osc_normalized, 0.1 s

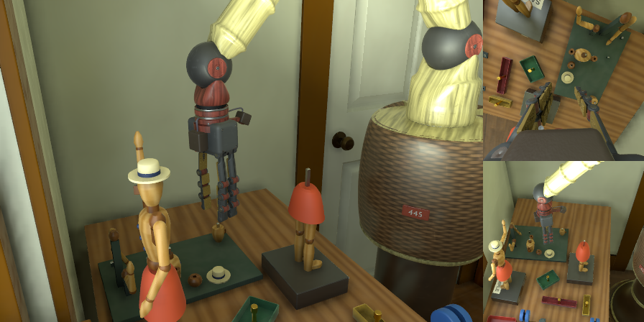R 554 -332 206, 0 1 -100, -21 -98 -1, 50. Base. Camera 1137 104 577, -79 -50 -36, -54 84 -1

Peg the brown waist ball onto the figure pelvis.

[0.035, -0.044, -0.083, -0.001, 0.006, -0.117, 0.24, 0.000, 0.000, 0.000]
